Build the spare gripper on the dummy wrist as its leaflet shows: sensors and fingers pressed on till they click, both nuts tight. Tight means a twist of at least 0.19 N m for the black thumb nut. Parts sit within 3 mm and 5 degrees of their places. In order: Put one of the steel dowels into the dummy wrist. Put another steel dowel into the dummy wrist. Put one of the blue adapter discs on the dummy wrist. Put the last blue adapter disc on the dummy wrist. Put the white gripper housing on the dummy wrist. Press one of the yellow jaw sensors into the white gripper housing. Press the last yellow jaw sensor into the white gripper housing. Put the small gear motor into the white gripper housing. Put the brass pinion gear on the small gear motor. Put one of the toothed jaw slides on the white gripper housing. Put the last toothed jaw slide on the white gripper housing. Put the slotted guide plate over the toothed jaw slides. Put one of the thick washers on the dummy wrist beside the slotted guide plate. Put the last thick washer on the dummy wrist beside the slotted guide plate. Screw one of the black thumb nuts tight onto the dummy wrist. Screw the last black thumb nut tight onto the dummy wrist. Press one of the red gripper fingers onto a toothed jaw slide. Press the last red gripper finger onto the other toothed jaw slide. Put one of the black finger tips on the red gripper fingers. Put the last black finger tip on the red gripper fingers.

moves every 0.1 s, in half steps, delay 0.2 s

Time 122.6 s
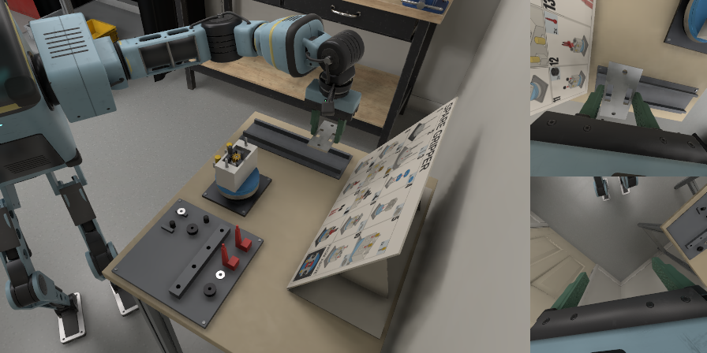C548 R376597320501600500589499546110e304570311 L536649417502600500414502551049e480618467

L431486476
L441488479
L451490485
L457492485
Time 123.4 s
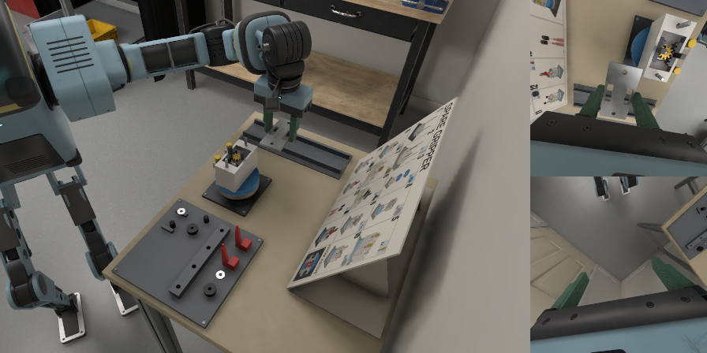C548 R376597320501600500589499546110e304570311 L511642408501600500414501551049e478621470

L420486474
L422492473
L433502476
L459512484
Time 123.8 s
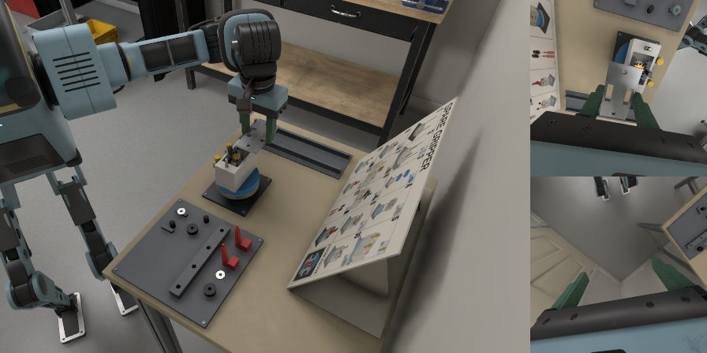C548 R376597320501600500589499546110e304570311 L496640403501600500414501551049e478619470

L485518494
L498514501
L500504500
hold
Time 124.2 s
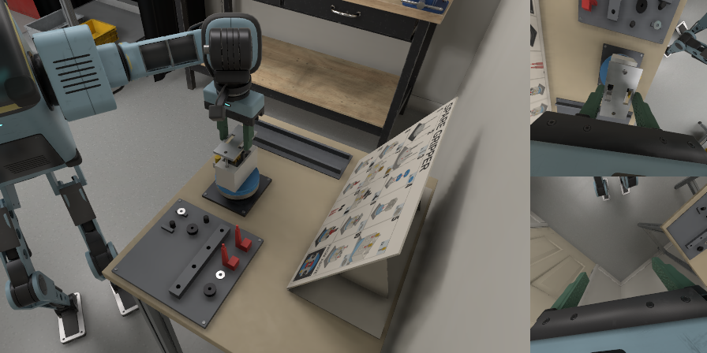C548 R376597320501600500589499546110e304570311 L488643401500600501414500551049e478619471

hold
hold
L502502499498500501500
L501504497
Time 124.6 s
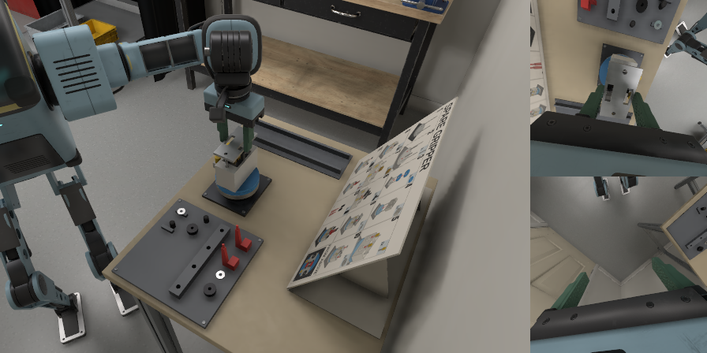C548 R376597320501600500589499546110e304570311 L488643400500600500414500551049e478619471

L500510500499500503500
L498516501
L500516500
L500514500
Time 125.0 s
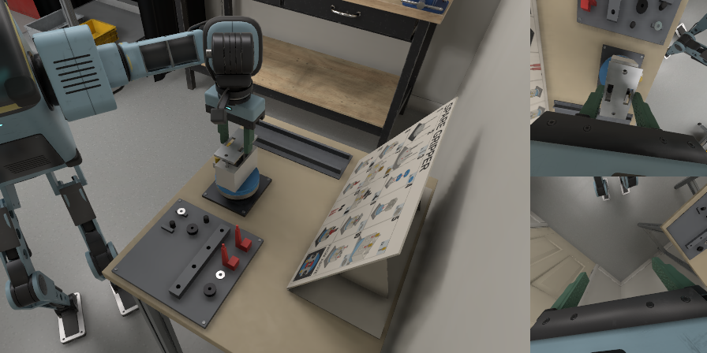C548 R376597320501600500589499546110e304570311 L488645400499600499414499551049e478620472

hold
L500502500
hold
hold
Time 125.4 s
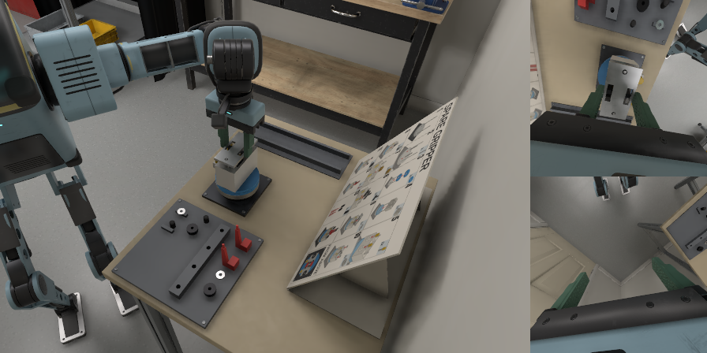C548 R376597320501600500589499546110e304570311 L488647400499600499414499551049e478620472

L500510500
L500522500
L500524500
L500516500
L500508500
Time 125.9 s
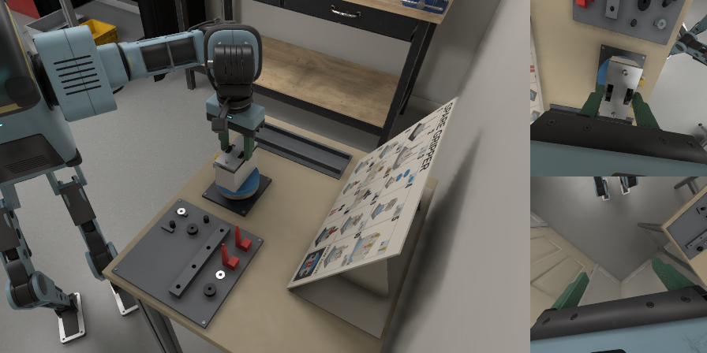C548 R376597320501600500589499546110e304570311 L488650400499600499414499551049e477621473

hold
L500502500500500500500
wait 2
L500502500500500500510
hold
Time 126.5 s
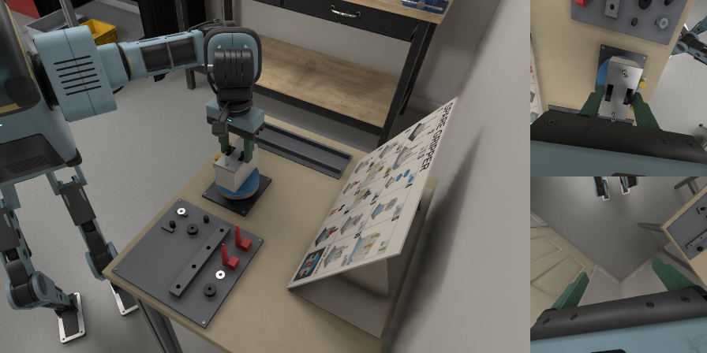C548 R376597320501600500589499546110e304570311 L488651400499600499414499551049e477621473

hold
hold
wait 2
L500484500
L495466497
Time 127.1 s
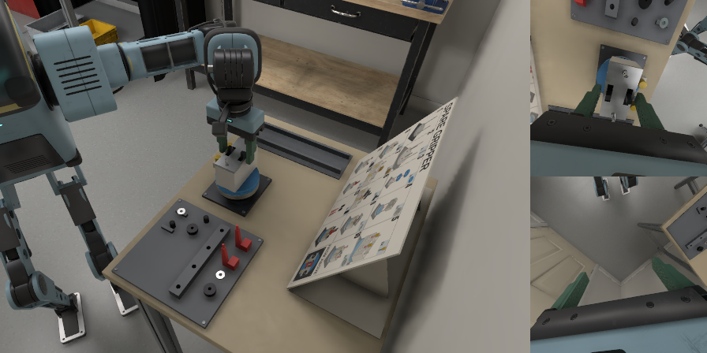C548 R376597320501600500589499546110e304570311 L488651400499600499414499551059e477621473

L478452484
L457452470
L430478453502500499500
L413510440
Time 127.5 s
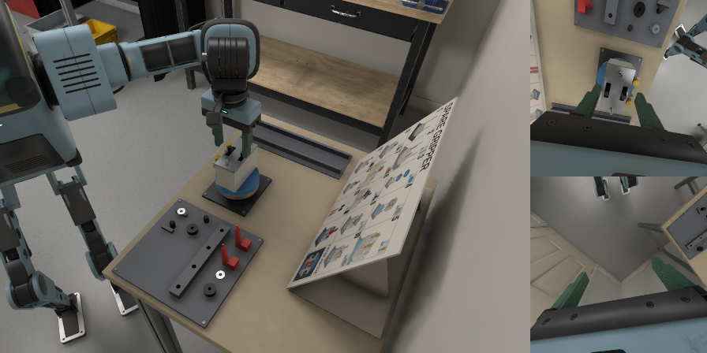C548 R376597320501600500589499546110e304570311 L484643397499600499414499551059e479618469

L408540437
Re502500499 L416560441e517490448
L432582453e513502456
L448598464e510510467
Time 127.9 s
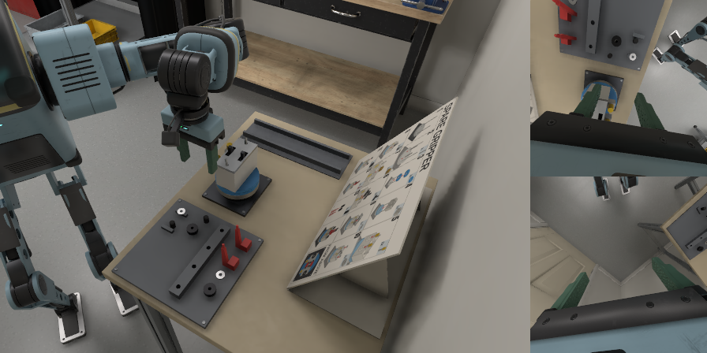C548 R376597320501600500589499546110e304570311 L465649385500600501414499551059e483613458

L468594479498500501500e506514481
L484580490e504516494
L495558497e501514502
L500534500
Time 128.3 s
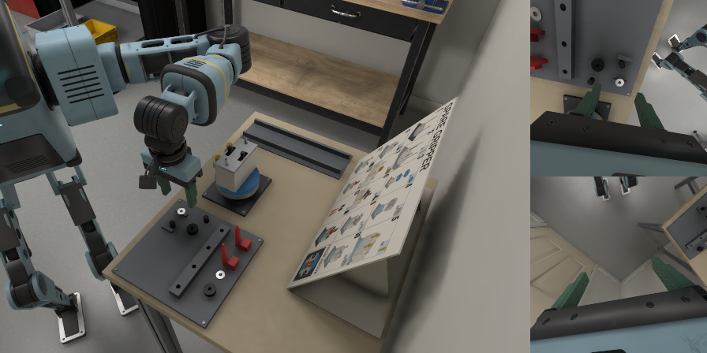C548 R376597320501600500589499546110e304570311 L457668380499600501414499551059e484616453

L501516502
hold
L500500500
hold
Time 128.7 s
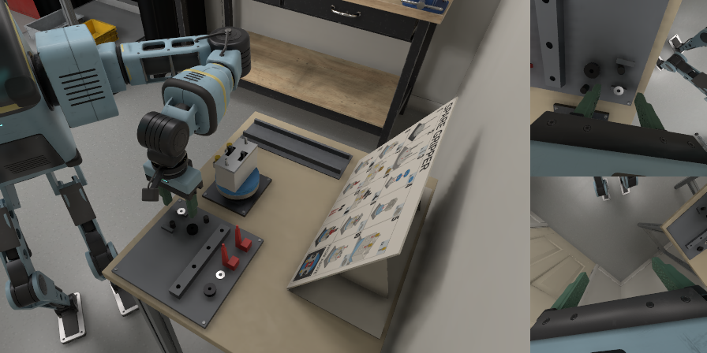C548 R376597320501600500589499546110e304570311 L457673380499600500414499551059e484617453

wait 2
L500508500500500500470
L500514500
L500516500
L500512500
L500506500
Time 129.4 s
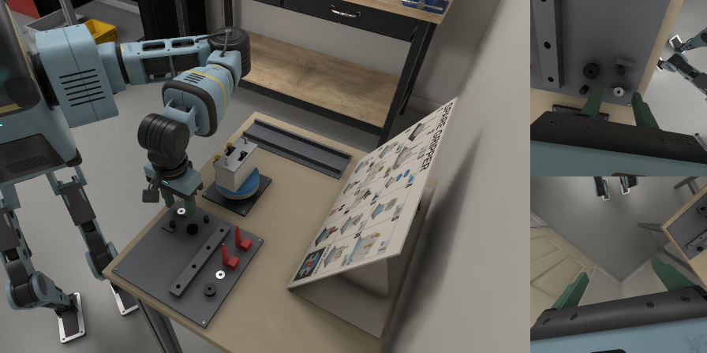C548 R376597320501600500589499546110e304570311 L457675380499600500414499551034e484618453

L500502500
hold
hold
L500500500500500500479
hold
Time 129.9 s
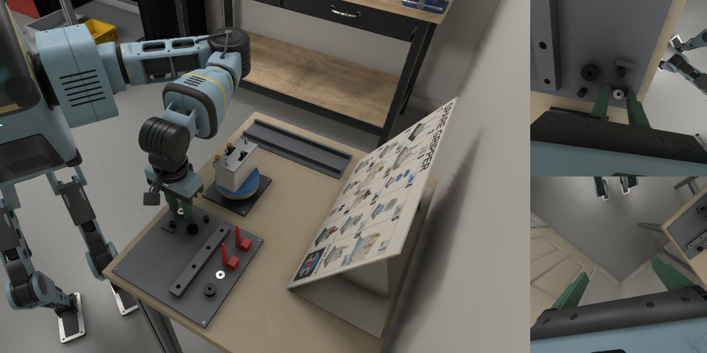C548 R376597320501600500589499546110e304570311 L457676380499600500414499551029e484618453

hold
hold
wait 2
L500486500
L501468502
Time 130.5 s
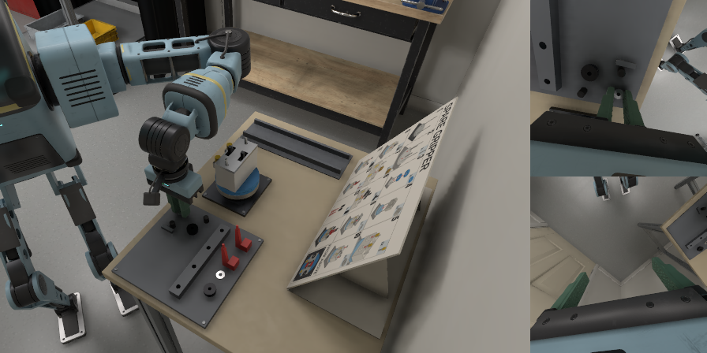C548 R376597320501600500589499546110e304570311 L457676380499600500414499551017e484618453

L503444503
L509424508
L520410517
L534408527
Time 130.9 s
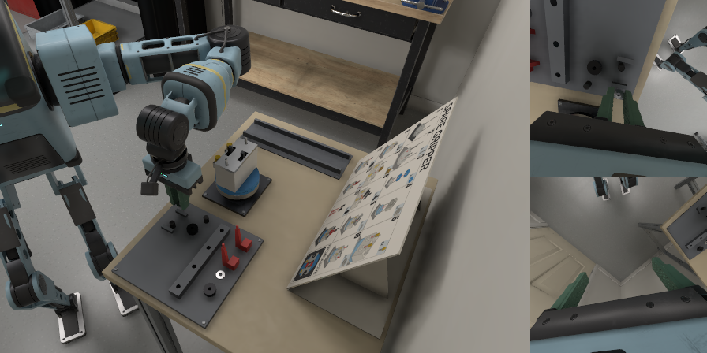C548 R376597320501600500589499546110e304570311 L458665381499600500414499551017e484615454

L549418541
L564432553
L575452562
L580466564
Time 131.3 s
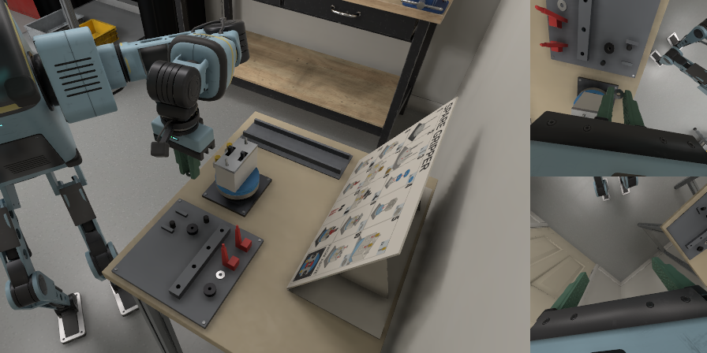C548 R376597320501600500589499546110e304570311 L468647389499600500414499551017e482615462

L582478566
L581484566
L570494559
L558504548
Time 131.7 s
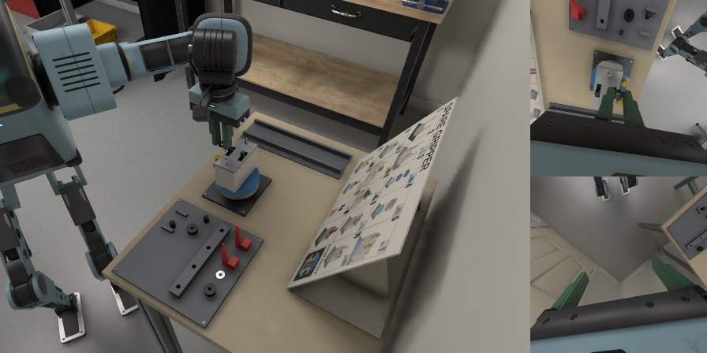C548 R376597320501600500589499546110e304570311 L485641402499600499414499551017e478620472

L535514529
L514518510
L502514499
hold
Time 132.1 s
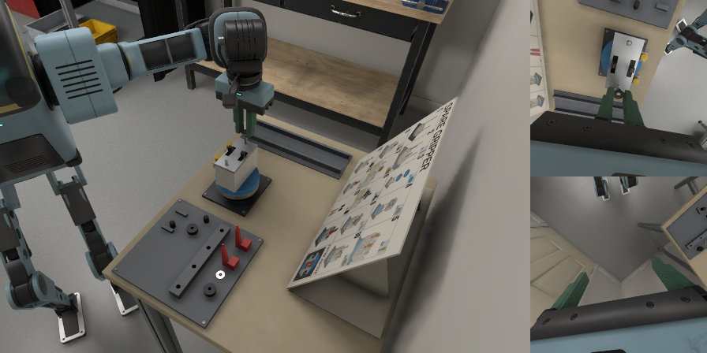C548 R376597320501600500589499546110e304570311 L493643409499600499414500551017e475621477

L500502500
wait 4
L500502500
L500508500
L500512500
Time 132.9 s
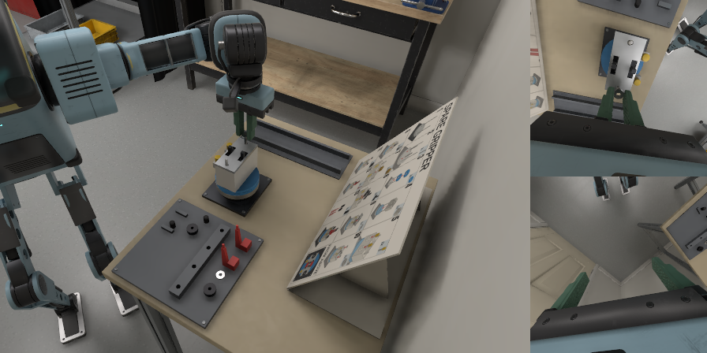C548 R376597320501600500589499546110e304570311 L493644409500600500414500551017e475622477

L500512500
L500510500
hold
hold
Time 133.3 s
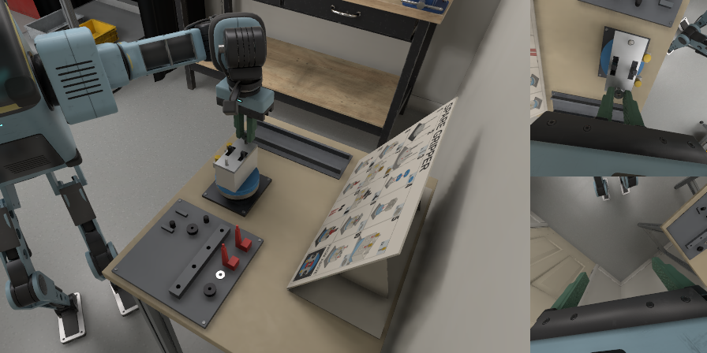C548 R376597320501600500589499546110e304570311 L493646409500600500414500551017e474622478

L500500500
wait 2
L500508500
L500516500e498498507
L500518500e496498508
L500512500e497498505
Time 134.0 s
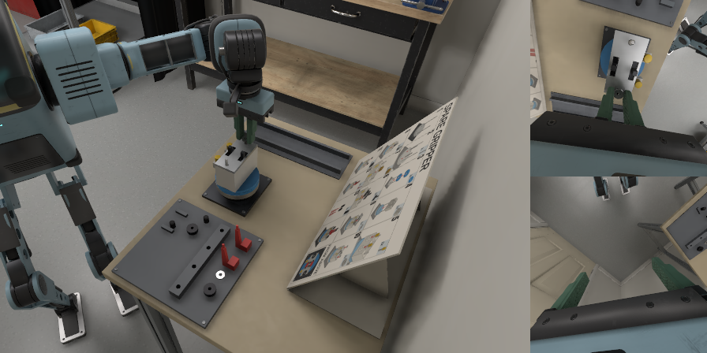C548 R376597320501600500589499546110e304570311 L493648409499600500414500551017e474622479

L500506500e499498503
hold
hold
hold
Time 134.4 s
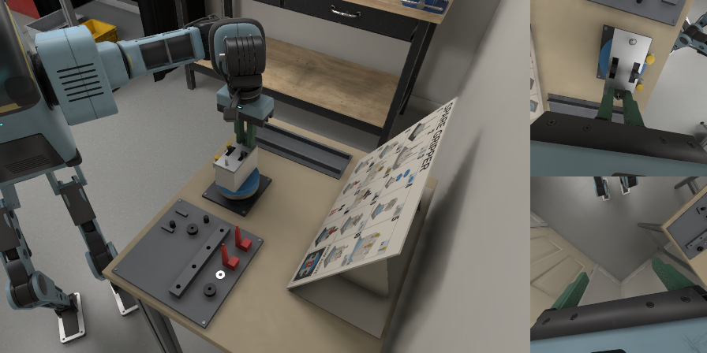C548 R376597320501600500589499546110e304570311 L493650409499600500414500551017e473622479

L502502499500500500510
L502502499500500500508
hold
L500502500
hold
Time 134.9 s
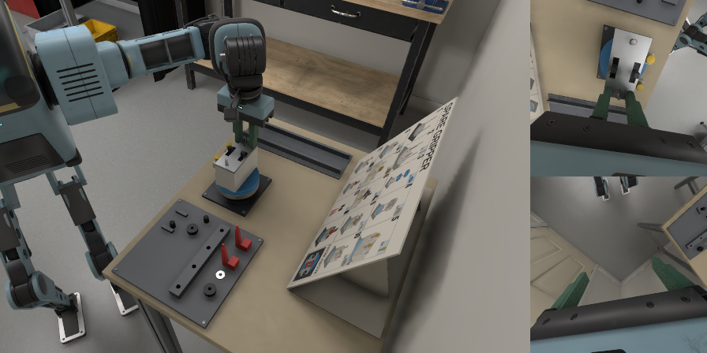C548 R376597320501600500589499546110e304570311 L493650409499600500414500551025e473622479

hold
L500486500500500500504
L499468496
L496452474
L492452450
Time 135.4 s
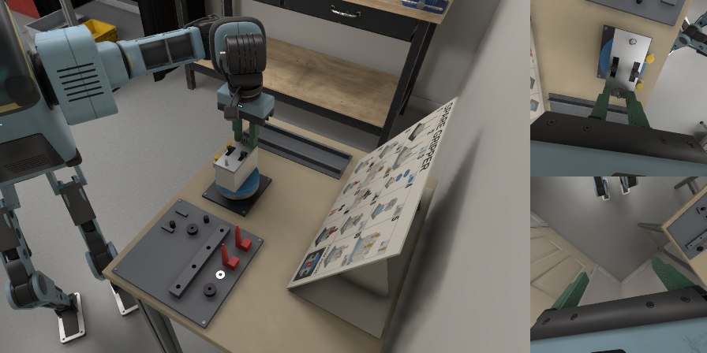C548 R376597320501600500589499546110e304570311 L493647409499600500414500551029e474621478

L487472420
L484496400
L483514390
L481522390
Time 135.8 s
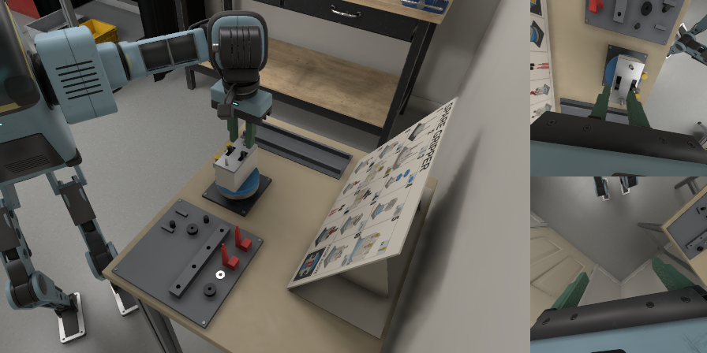C548 R376597320501600500589499546110e304570311 L491641393499600500414499551029e481616464

L481524390
L481524390
L481524390
L481526390
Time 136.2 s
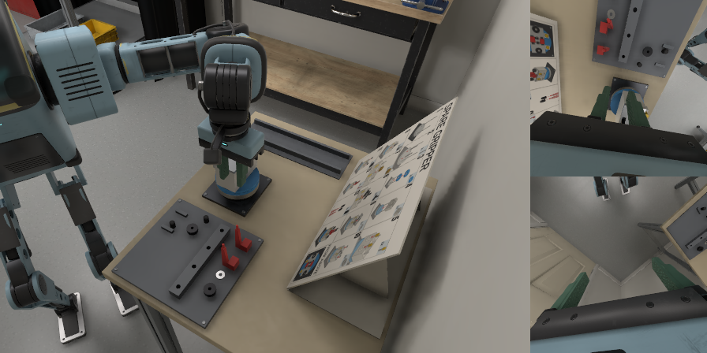C548 R376597320501600500589499546110e304570311 L486645370499600501414499551029e485610445

L484534394
L485546402
L489572428
L494590456
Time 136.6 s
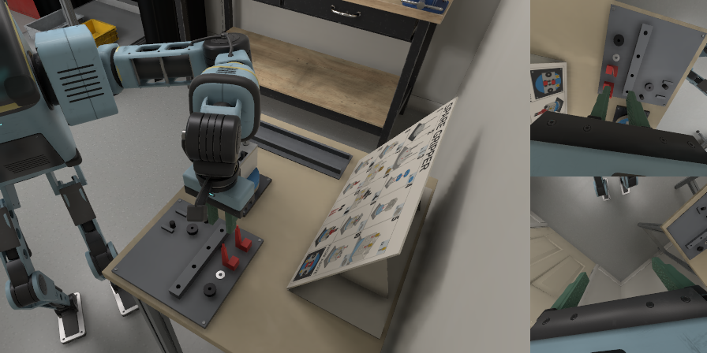C548 R376597320501600500589499546110e304570311 L483653348499600501414499551029e485608424

L498590482
L501576496e502514499
L500554500e503506501
L500532500
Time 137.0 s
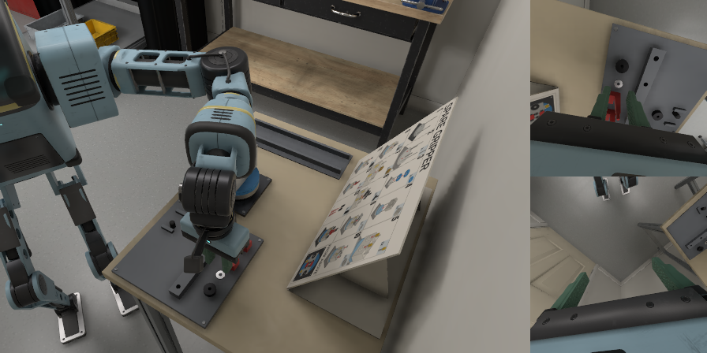C548 R376597320501600500589499546110e304569311 L482671342499600500414499551029e485612419

L501514502
hold
hold
hold
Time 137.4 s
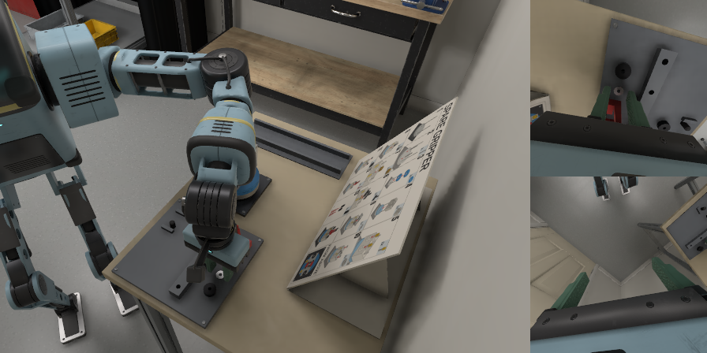C548 R376597320501600500589499546110e304570311 L482675342499600500414499551029e485612419

L500508500
L498514501
L498516501
L499512498
hold
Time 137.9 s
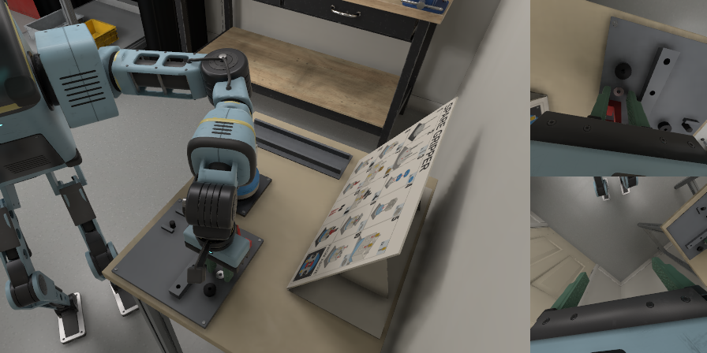C548 R376597320501600500589499546110e304570311 L481677342499600500414499551029e485613419

hold
hold
L500500500500500500480
hold
hold
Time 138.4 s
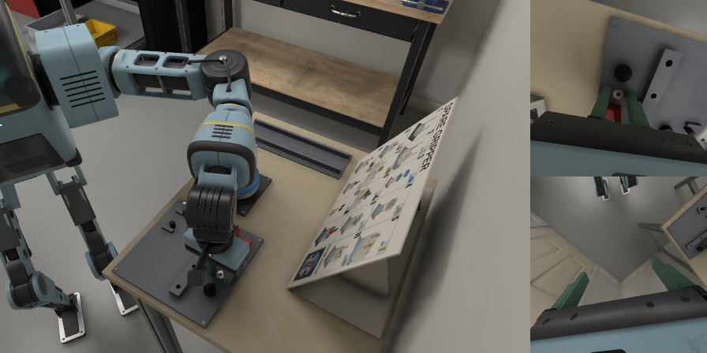C548 R376597320501600500589499546110e304570311 L481678342499600500414499551029e485613419

hold
hold
hold
L500484500
L500464500
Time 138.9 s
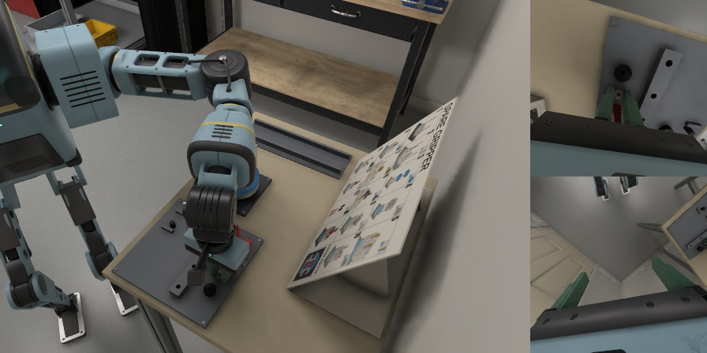C548 R376597320501600500589499546110e304570311 L481678342499600500414499551017e485613419

L500436500
L501414504
L501398515
L500396534
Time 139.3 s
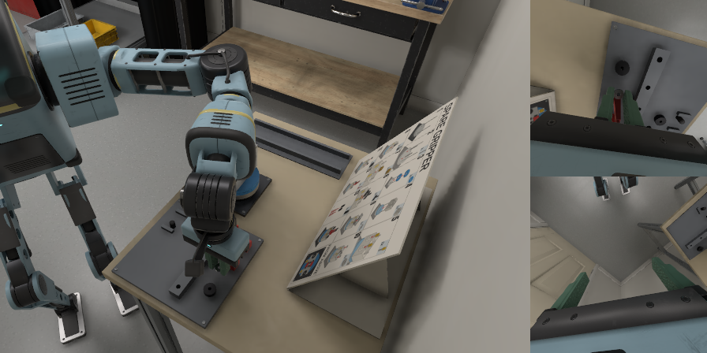C548 R376597320501600500589499546110e304570311 L482665342499600500414500551017e484608420

L501416567
L504442597e507504586
L504464616
L504472623
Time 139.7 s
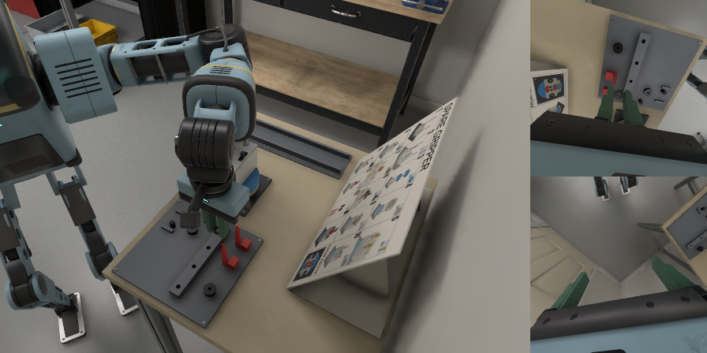C548 R376597320501600500589499546110e304570311 L482647355500600500414500551017e485604432

L504476621
L503480619
L502490602
L501500582
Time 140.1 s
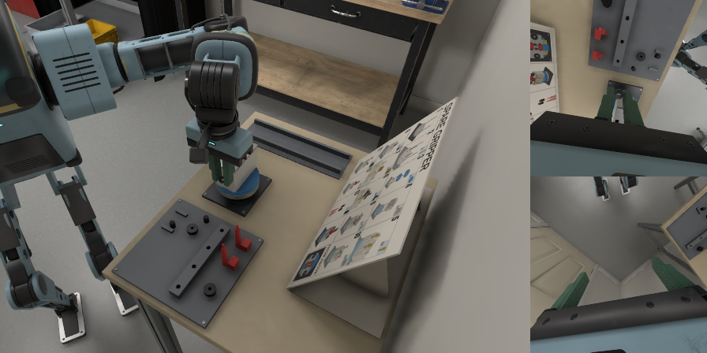C548 R376597320501600500589499546110e304570311 L483642381500600499414500551017e483610455

L501512548
L502518518
L501514502
hold
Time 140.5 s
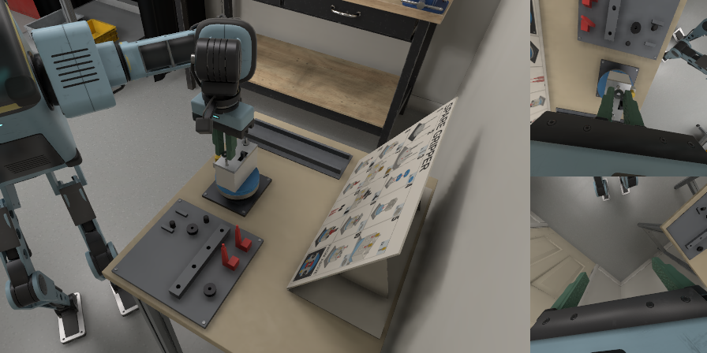C548 R376597320501600500589499546110e304570311 L483643392499600500414499551017e481616465

hold
hold
L500502500
L500504500
L500508500
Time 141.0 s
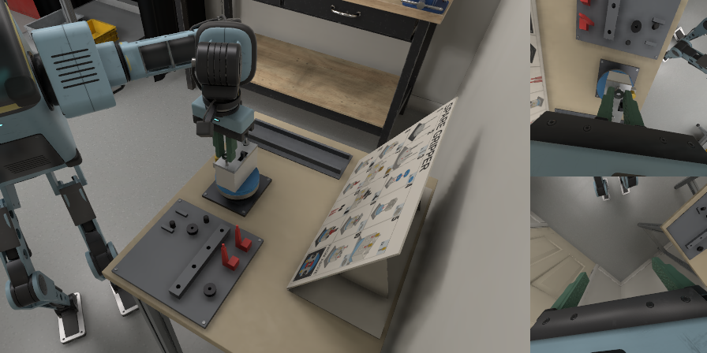C548 R376597320501600500589499546110e304570311 L483644392499600500414499551017e481616465

L500510500
L500510500
L500510500
hold
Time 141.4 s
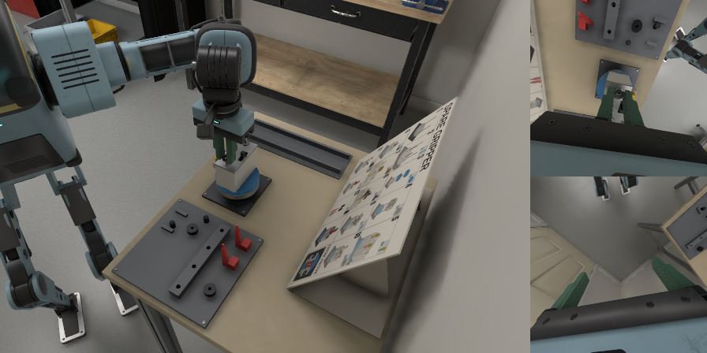C548 R376597320501600500589499546110e304570311 L483646392499600500414499551017e481616465

L500502500
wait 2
L500510500
L500518500502500499500
L500518500
